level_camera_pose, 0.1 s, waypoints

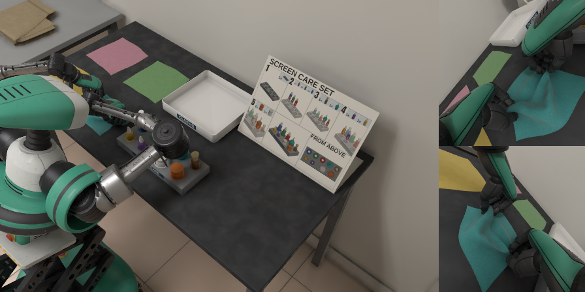R -389 1109 1097, 3 100 2, 31 -3 95, 0, tips 17 45 122, 22 58 125, 4 57 124, -12 53 122, -28 55 109. L -475 1107 1201, -6 100 -2, -91 -7 -40, 0, tips 15 -41 124, 21 -53 125, 4 -49 125, -13 -47 122, -28 -49 110. Base. Camera 1124, 1 75 66, 100 -1 0
R403777524503600502531497595000t500500500i500500500m500500500r500500500l500500500 L381777550494600498409493460000t500500500i500500500m500500500r500500500l500500500 B500500500

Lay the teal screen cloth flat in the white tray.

R403778524503600502532497595000t500513495i499489496m500496498l500501500 Lt502480492i499511495m500505497r500499499
